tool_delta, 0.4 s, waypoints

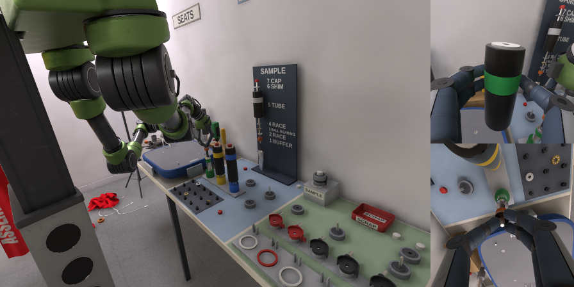R -100 417 1156, 0 100 0, -91 0 -41, 5, tips 0 -12 145, 12 10 147, -12 10 147. L -201 304 1269, 93 0 37, 37 0 -93, 41, tips 0 29 145, 12 -29 146, -12 -29 146. Base. Camera 624, -4 34 94, 99 12 0

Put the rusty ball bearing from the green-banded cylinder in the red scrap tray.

R500500486500500500495t500511495i500492497m500490496 L501500500500500500485t500463485i500534486m500534485 B500500500
